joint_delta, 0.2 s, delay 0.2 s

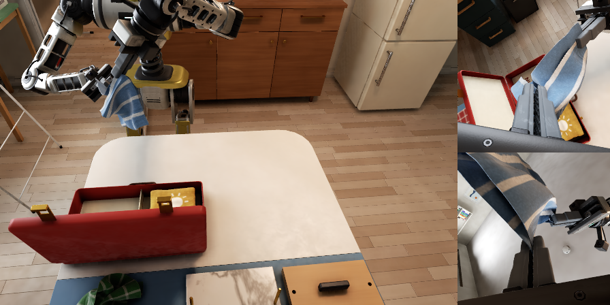R joints 35 33 -60 124 -53 -40 -61, 473 -11 392, 81 47 37, -59 64 49, 2. L joints 104 21 -70 52 114 -93 -87, 563 70 487, 5 -60 -80, -79 47 -40, 3. Torso joints 474. Base. Camera 1200 312 841, -73 2 -68, 0 100 3

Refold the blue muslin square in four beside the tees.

R641493445550787328256498 L493490499440494498501501 B500500500
